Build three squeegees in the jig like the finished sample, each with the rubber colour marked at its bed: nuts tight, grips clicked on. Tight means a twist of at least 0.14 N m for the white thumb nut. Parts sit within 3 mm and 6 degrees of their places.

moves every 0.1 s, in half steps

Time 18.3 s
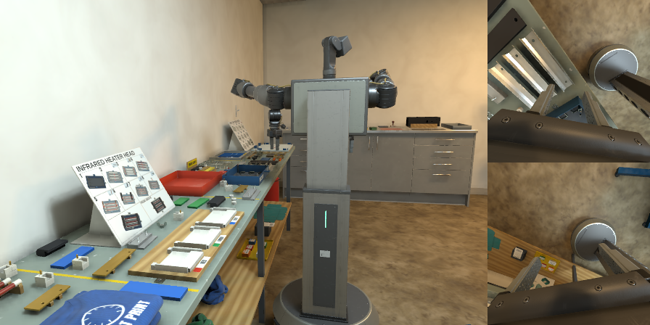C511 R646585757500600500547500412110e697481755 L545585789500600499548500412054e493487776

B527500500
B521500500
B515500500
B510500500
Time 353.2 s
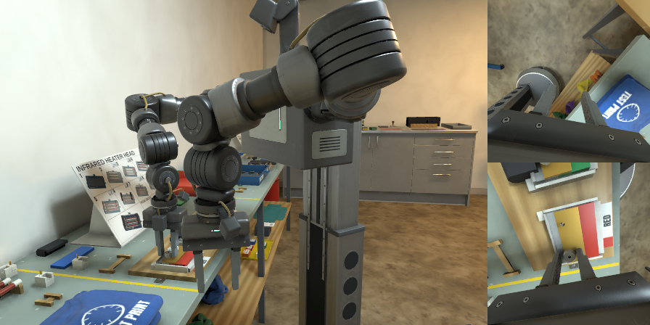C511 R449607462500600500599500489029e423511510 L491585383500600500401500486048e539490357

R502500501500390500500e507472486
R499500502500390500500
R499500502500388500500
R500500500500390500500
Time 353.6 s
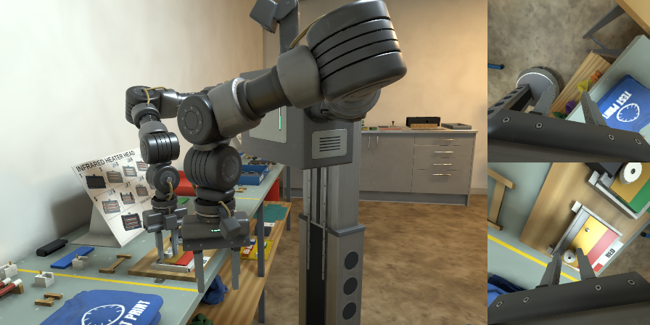C511 R449607462500600500578500563029e425506508 L491585383500600500401500486048e539490357

R500500500500390500500e511470485
R500500500500390500500
R500498500500388500500
R502498501500388500500e514472484
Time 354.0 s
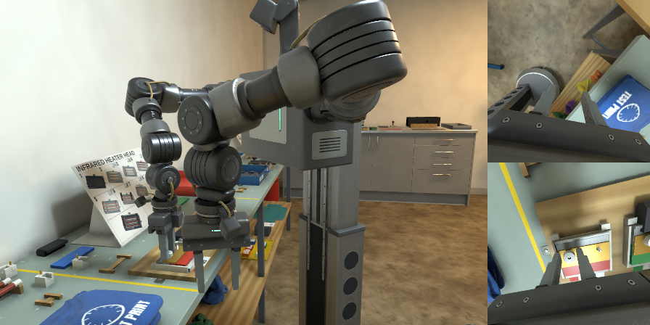C511 R449607462500600500510500599029e427500505 L491585383500600500401500486048e539491357

R500500500500388500500e510478489
R500500500500390500500e504494495
R500500500500390500500e496506505
R500500500500390500500
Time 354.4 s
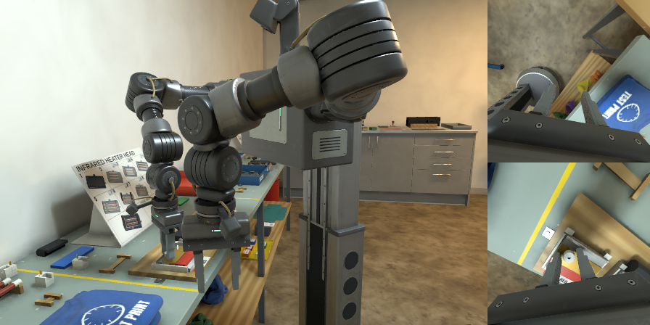C511 R449607462500600500436500577029e428498504 L491585383500600500401500486048e539491357

R499500502500388500500e496500505
R499498502500390500500
R502500501500390500500e496504505
R500500500500388500500
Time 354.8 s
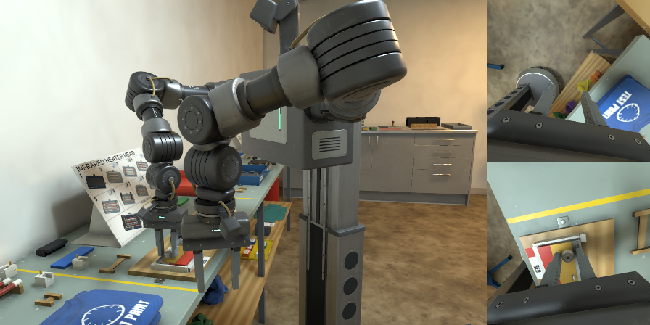C511 R449607462499600500400499508029e428498504 L491585383500600500401500486048e539491357

R500500500501388498500e500502500
R498498499500388500500
R500500500500390500500e496504505
R502500501500390500500
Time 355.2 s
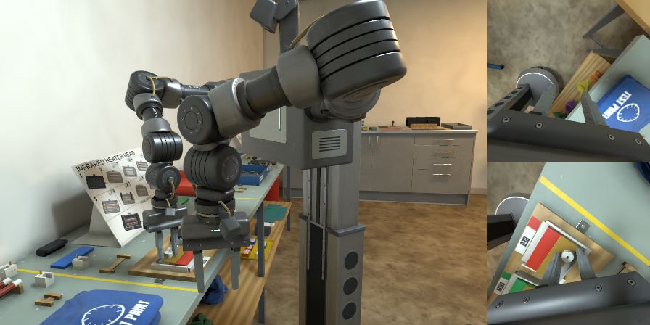C511 R449607462500600500425500434029e428497504 L491585383500600500401500486048e539491357

R502500501501390498500e496508505
R500498500500388500500
R499500502500396500486
R500500500500426500500
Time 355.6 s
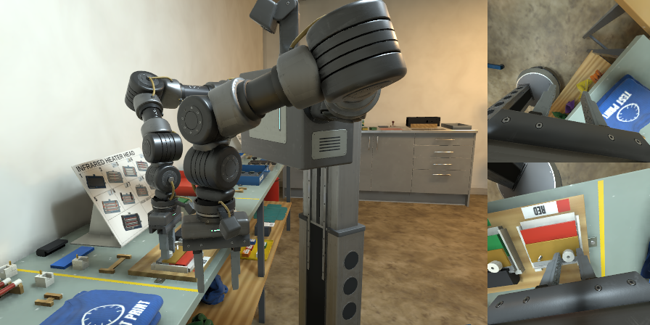C511 R449607462500600500492500400029e428496503 L491585383500600500401500486048e539490357

R502500501500460500500
R500500500500484500500
hold
R499500502500500500493
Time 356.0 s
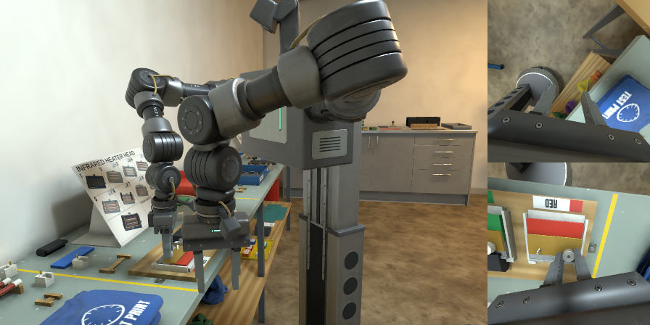C511 R449607462500600500511500401021e429495503 L491585383500600500401500486048e539491357

R499500502500500500504
hold
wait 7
R499500502500524500500
R499500502500552500500
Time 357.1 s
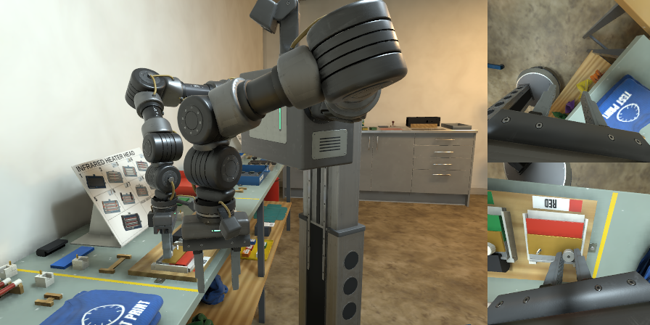C511 R449607462500600500505500400021e429495503 L491585383500600500401500486048e539491357

R499500502500582500500
R499500502500602500500
R500500500500614500500
R500500500500616500500
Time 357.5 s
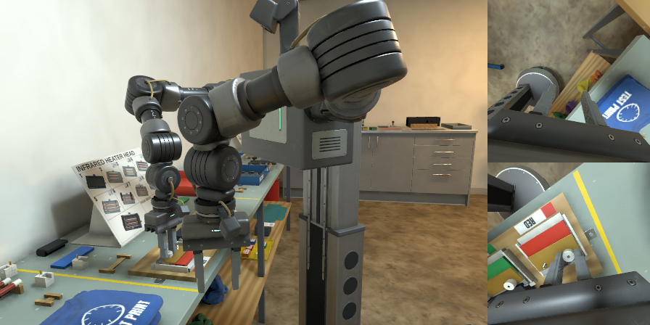C511 R449607462500600500442500419021e426501506 L491585383500600500401500486048e539491357

R500500500500616500500e490526511
R499500502500616500500
R500500500500616500500
R499500502499618502500
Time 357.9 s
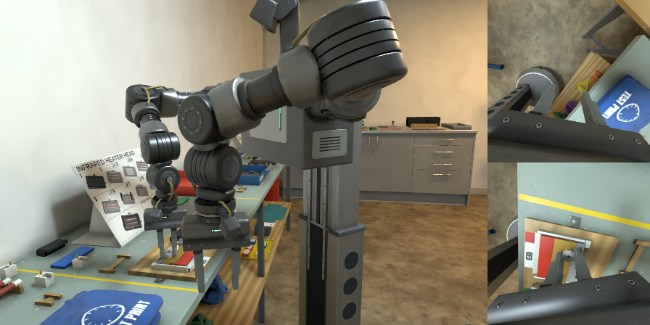C511 R449607462500600500401500488021e424506508 L491585383500600500401500486048e539490357

R497500501499616502500
R497500501500616500500
R497502501500614500500e497522507
R497502501499614502500e499508502
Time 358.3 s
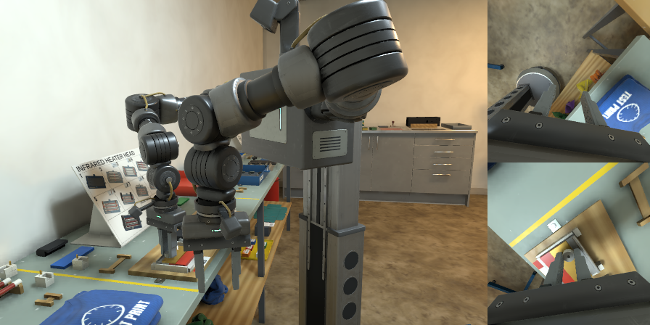C511 R449607462500600500424500565021e423512511 L491585383500600500401500486048e539491357

R497502501501616503500e503504499
R496502503500616500500e500504500
R496502503500618500500e500500500
R496502503502616501500e501498498
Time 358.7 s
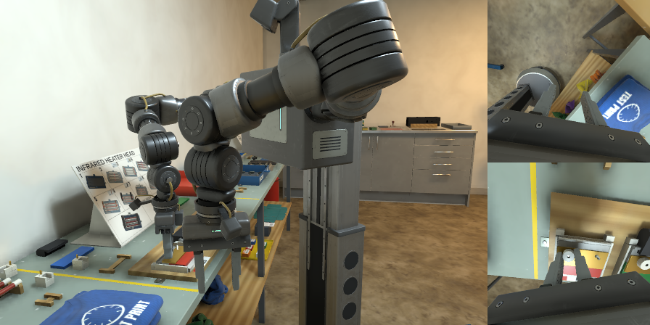C511 R449607462500600500497500600021e423513511 L491585383500600500401500486048e539491357

R495502502502616501500e503492495
R496502503502616501500
R496502503500616500500e500500500
R496502505500616500500
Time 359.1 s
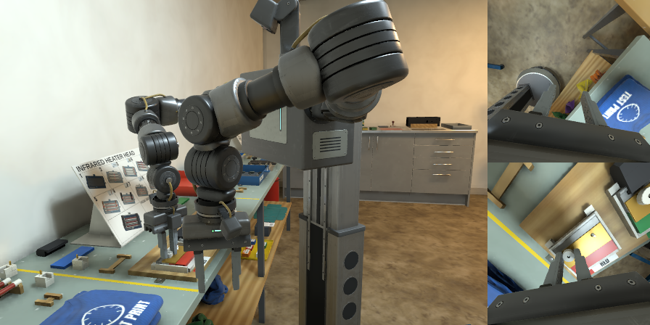C511 R449607462500600500571500570021e423513511 L491585383500600500401500486048e539490357

R496502505502616501500e501498498
R496502503502616501500e501498498
R498502504502616501500e501494498
R498502504500614500500e500498500
